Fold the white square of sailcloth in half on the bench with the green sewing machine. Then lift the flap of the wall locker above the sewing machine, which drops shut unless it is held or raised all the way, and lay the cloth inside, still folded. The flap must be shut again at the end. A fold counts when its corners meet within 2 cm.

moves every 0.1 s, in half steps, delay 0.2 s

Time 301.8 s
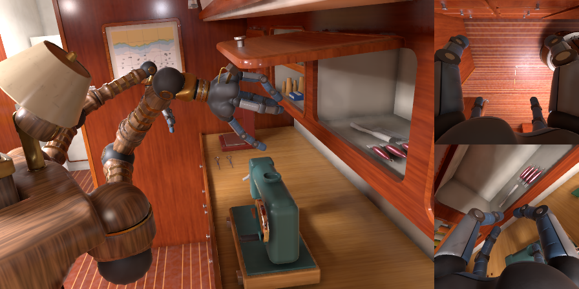C520 R528557470595530508471596498120t500478679i533500679m500618675r467500679e404605515 L416619658500600499576500435195t500610679i610500679m500390679r390500679e342582592

R399476478502502493500
R402464473501502492500
R410452466500502490500
R418442463501502489500
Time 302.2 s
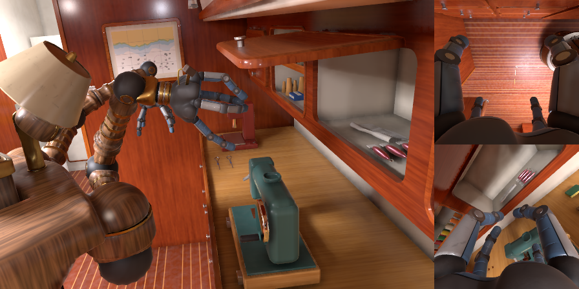C520 R506552466597523508477597498120t500478679i533500679m500618675r468500679e391611511 L415619658500600499576500435195t500610679i610500679m500390679r390500679e342582592

R432430459501502489500e499478496
R447420455500500487500e545466518
R470410455500500487500e567442521
R493404455502502486500e548430506
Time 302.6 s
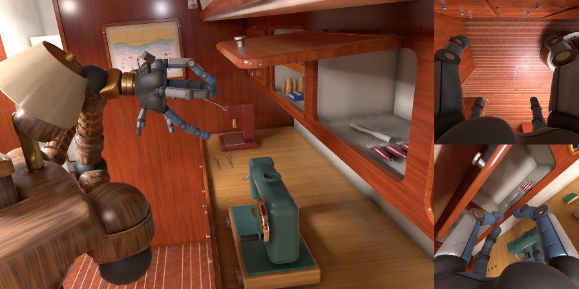C520 R489534457599513509487599499120t500478679i533500679m500618675r468500679e389606510 L415619658500600500576500435195t500610679i610500679m500390679r390500679e342582592

R511406456502502486500e525430493
R524416463502500486500e521440491
R545440477502500486500e528464501
R562466492502500486500e536488510
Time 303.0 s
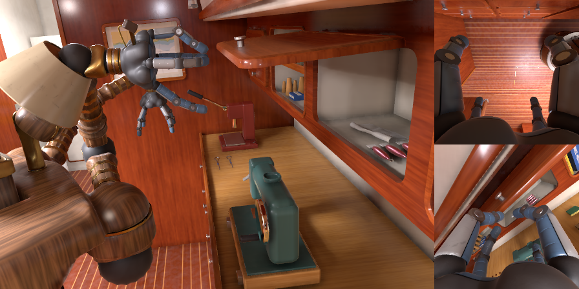C520 R491517450600505508495600500120t500478679i533500679m500618675r468500679e397590509 L416619658500600500576500435195t500610679i610500679m500390679r390500679e342582592

R561486500501500489500
R550494499501500492500
R542496498
R536498497
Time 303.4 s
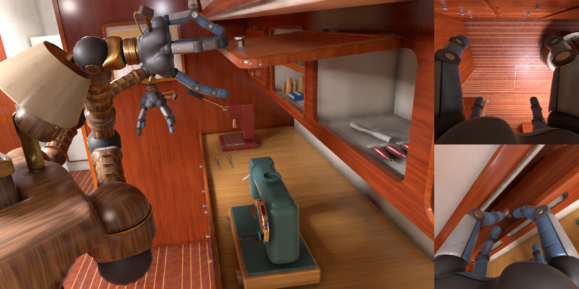C520 R505512450600497508503600501120t500478679i533500679m500618675r468500679e403586510 L416619658500600500576500435195t500610679i610500679m500390679r390500679e342582592

R533500497
R529500498
R518500496
hold
